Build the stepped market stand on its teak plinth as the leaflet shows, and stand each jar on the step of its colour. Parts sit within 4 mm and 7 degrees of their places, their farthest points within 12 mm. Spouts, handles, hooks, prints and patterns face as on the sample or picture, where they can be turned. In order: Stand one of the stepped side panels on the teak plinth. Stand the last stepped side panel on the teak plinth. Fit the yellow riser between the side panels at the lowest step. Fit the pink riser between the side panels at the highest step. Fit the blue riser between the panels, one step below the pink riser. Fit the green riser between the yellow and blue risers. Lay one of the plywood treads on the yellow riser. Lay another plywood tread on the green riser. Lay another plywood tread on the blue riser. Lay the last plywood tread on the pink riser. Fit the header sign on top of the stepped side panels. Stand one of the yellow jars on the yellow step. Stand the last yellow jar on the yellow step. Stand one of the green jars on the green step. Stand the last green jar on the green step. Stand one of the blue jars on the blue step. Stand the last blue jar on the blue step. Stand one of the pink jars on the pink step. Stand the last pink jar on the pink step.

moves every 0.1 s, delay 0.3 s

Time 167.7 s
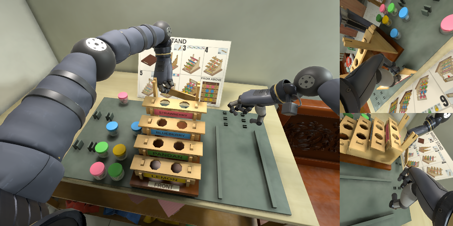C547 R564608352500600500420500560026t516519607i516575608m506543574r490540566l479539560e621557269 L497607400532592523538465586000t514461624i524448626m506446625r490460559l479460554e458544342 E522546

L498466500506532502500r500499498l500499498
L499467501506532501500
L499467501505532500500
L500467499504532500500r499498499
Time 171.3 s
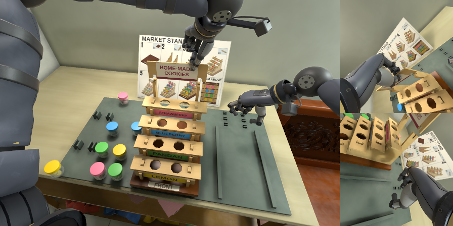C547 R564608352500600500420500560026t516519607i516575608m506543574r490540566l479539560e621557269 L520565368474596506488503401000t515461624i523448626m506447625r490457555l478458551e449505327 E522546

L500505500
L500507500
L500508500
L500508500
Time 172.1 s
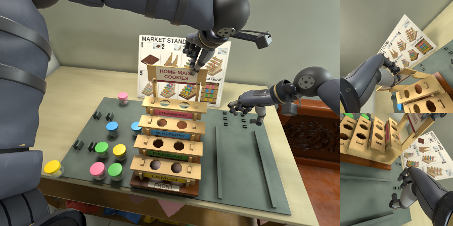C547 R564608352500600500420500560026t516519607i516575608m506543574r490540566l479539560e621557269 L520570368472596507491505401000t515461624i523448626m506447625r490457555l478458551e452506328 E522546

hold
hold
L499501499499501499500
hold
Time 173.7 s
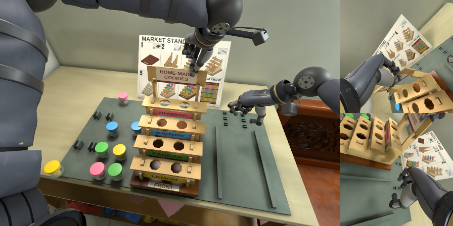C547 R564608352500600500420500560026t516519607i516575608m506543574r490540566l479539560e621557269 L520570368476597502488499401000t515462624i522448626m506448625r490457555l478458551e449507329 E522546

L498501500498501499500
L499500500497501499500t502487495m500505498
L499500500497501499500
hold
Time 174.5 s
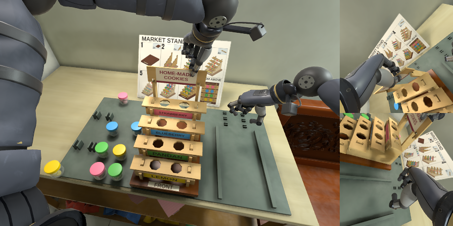C547 R564608352500600500420500560026t516519607i516575608m506543574r490540566l479539560e621557269 L519570368478598498486495401000t515462624i522448626m506448624r490457555l478458551e448508329 E522546

L499503500
L499505500
L499506500500500500500
L499506501500499500500
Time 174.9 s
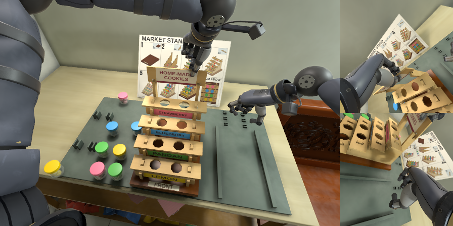C547 R564608352500600500420500560026t516519607i516575608m506543574r490540566l479539560e621557269 L519570368480598498486495401000t515462624i522448626m506448624r490457555l478458551e447508329 E522546

L499507502
L500507502
L500508501
L499508501
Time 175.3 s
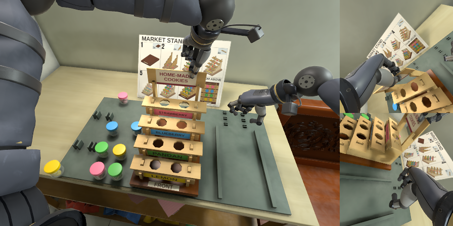C547 R564608352500600500420500560026t516519607i516575608m506543574r490540566l479539560e621557269 L519572369480598498486495401000t515463624i522449625m506448625r490457555l478458551e447509330 E522546

L498508500
L498507500t500485495i499510496
L498506501
hold
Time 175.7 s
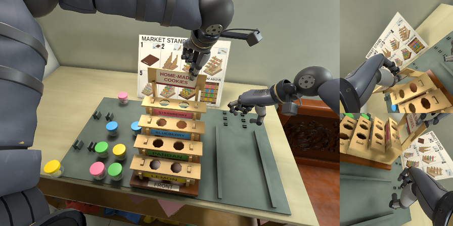C547 R564608352500600500420500560026t516519607i516575608m506543574r490540566l479539560e621557269 L520575369480598498486495401000t515463624i522449625m506448625r490457555l478458551e447510330 E522546

hold
hold
L499501500t500483494m500504498
Lt501481493i497511496m500505498
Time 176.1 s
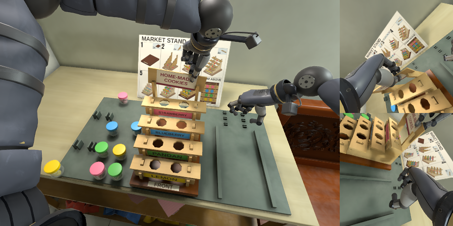C547 R564608352500600500420500560026t516519607i516575608m506543574r490540566l479539560e621557269 L519576369480598498486495401000t515463625i524449625m506448625r490457555l478458551e447510330 E522546

L500500500
Li496511495
L500500500500500499500
L500501500500500497500
L499501500499500496500
L498502500499500496500
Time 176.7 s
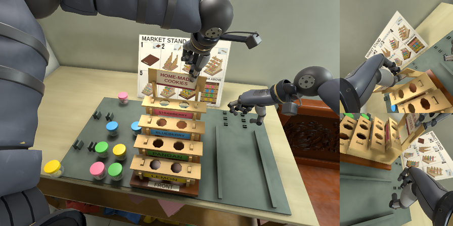C547 R564608352500600500420500560026t516519607i516575608m506543574r490540566l479539560e621557269 L520575369480598497487495401000t515462624i523449625m506448625r490457555l478458551e447510330 E522546

L499503500499500496500
L499503500499500496500
L499504500499500497500
L499504500500500498500
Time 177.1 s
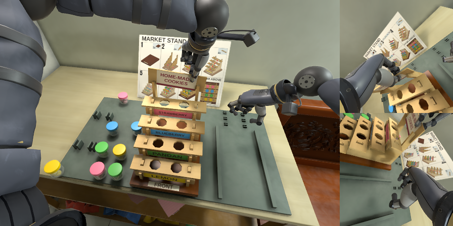C547 R564608352500600500420500560026t516519607i516575608m506543574r490540566l479539560e621557269 L520576369485599497486495401000t514462624i523449625m506448625r490457555l478458551e444511331 E522546

hold
hold
L499503500
L499502500
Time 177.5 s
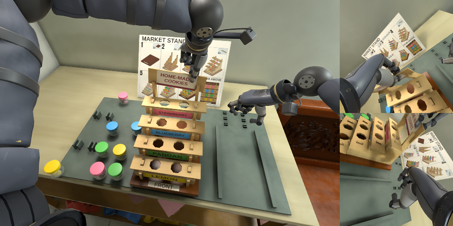C547 R564608352500600500420500560026t516519607i516575608m506543574r490540566l479539560e621557269 L520576369490599497486495401000t514462624i523449625m506448625r490457555l478458551e443512331 E522546

L500501500
L500500500
L499501500499500498500
L499502500499500497500
L499503500499500496500
L499504500499500495500
L499505500499501496500
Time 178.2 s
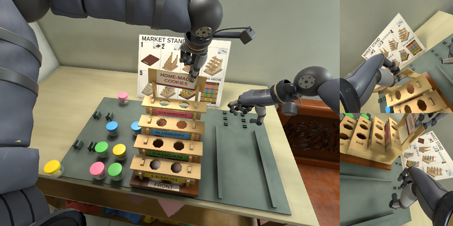C547 R564608352500600500420500560026t516519607i516575608m506543574r490540566l479539560e621557269 L520576369492600496486494401000t514462624i523449625m506448625r490457555l478458551e441512331 E522546

L500505500499500497500
L500505500
hold
hold
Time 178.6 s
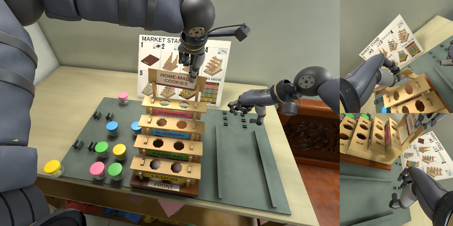C547 R564608352500600500420500560026t516519607i516575608m506543574r490540566l479539560e621557269 L520576369498600495486495401000t514462624i523449625m506448625r490457555l478458551e438513331 E522546

L500502500t501490497i499506498m500502499
L500500500500500500500t501500500i500500501m500501500
L500500501t500502500i500499500m500499500
L500500500t500503500i500496500m500497500
Lt500503500m500496500
Lt500505500i500492500m500493500r500501502l500501501
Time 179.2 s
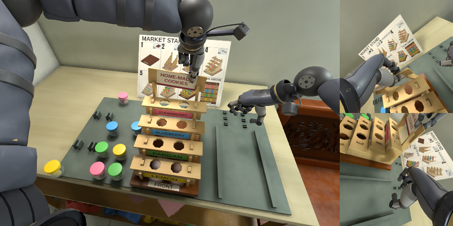C547 R564608352500600500420500560026t516519607i516575608m506543574r490540566l479539560e621557269 L520576369498600495486495401001t514464625i523448626m507447625r490457555l478458551e438513331 E522546

Lt501502500r501504504l501503503
Lm500496500r500501505l500501504
L499499500i501498500r500501503l501501503
L494499501501500502500r500499505l501501506
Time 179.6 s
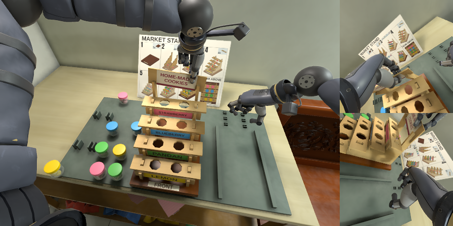C547 R564608352500600500420500560026t516519607i516575608m506543574r490540566l479539560e621557269 L520576369498600495486495401011t514468625i523442626m507442625r490457557l478459551e438513331 E522546

L489499501501500504500
L486498502502500506500
L485498502502500506500r500500502
L485498502502500506500e496493495
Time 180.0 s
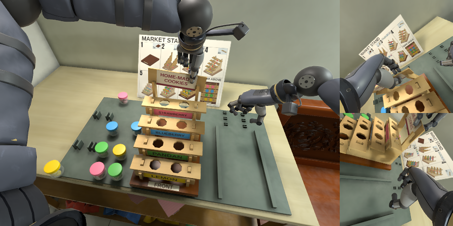C547 R564608352500600500420500560026t516519607i516575608m506543574r490540566l479539560e621557269 L518576369496600496486495401014t515468625i524439626m507439625r490459563l479461557e437513331 E522546

L484498502502501507500r500501501
L484498501502501507500r500501501
L484499501502500506500
L484499502503500506500
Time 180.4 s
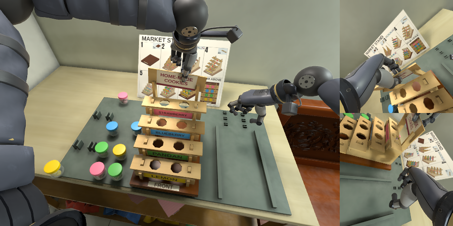C547 R564608352500600500420500560026t516519607i516575608m506543574r490540566l479539560e621557269 L511575370488599498487497401014t515468625i524439626m507439625r490459565l479461559e435511329 E522546

L484498502503501507500
L484498502502501507500
L485498502502500506500
L486499501502500506500
